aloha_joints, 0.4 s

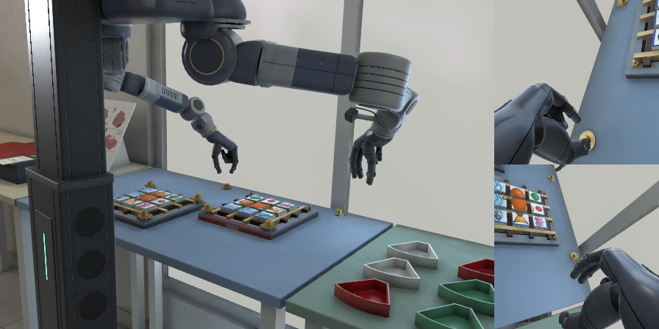R joints 57 83 -99 75 114 -53 -53, 545 -248 174, 0 -1 -100, 50 87 -1, 50, tips 15 14 125, 24 78 125, 7 79 126, -10 40 66, -21 39 60. L joints 57 74 -108 61 115 -38 -49, 578 324 74, 0 -1 -100, -79 61 0, 14, tips 14 -26 124, 15 -67 125, 7 -43 74, -10 -40 66, -21 -39 60. Torso joints 651. Base. Camera -534 -953 491, 67 71 -23, 73 -68 2
[0.993, 1.299, -1.885, 1.060, 2.008, -0.660, -0.861, 0.14, 0.014, -0.026, 0.124, 0.015, -0.067, 0.125, 0.007, -0.043, 0.074, -0.010, -0.040, 0.066, -0.021, -0.039, 0.060, 0.990, 1.446, -1.731, 1.314, 1.992, -0.933, -0.923, 0.52, 0.015, 0.014, 0.125, 0.024, 0.078, 0.125, 0.007, 0.079, 0.126, -0.010, 0.040, 0.066, -0.021, 0.039, 0.060, 0.651, 0.000, 0.000, 0.000]

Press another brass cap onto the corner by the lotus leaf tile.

[0.942, 1.267, -1.892, 0.957, 1.980, -0.597, -0.769, 0.15, 0.015, -0.026, 0.124, 0.015, -0.066, 0.126, 0.007, -0.043, 0.075, -0.010, -0.040, 0.066, -0.021, -0.039, 0.060, 0.991, 1.446, -1.731, 1.315, 1.992, -0.933, -0.923, 0.52, 0.014, 0.014, 0.125, 0.024, 0.079, 0.125, 0.007, 0.079, 0.126, -0.010, 0.040, 0.066, -0.021, 0.039, 0.060, 0.651, 0.000, 0.000, 0.000]
